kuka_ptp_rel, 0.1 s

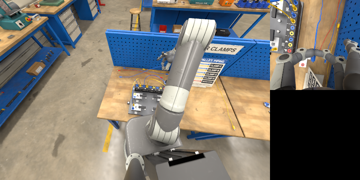R joints 27 39 -7 88 7 73 -58, 604 -238 234, 11 33 -94, 98 -19 4, 0, tips 0 -13 159, 30 95 176, 0 5 161, -30 94 177. Torso joints 876. Base. Camera 7 144 890, 51 -10 -85, -19 -98 0

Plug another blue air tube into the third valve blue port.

PTP_REL {A1 1.61, A2 2.35, A3 0.33, A4 -1.25, A5 -0.32, A6 -0.41, A7 -2.63}
GRIP(0.2)
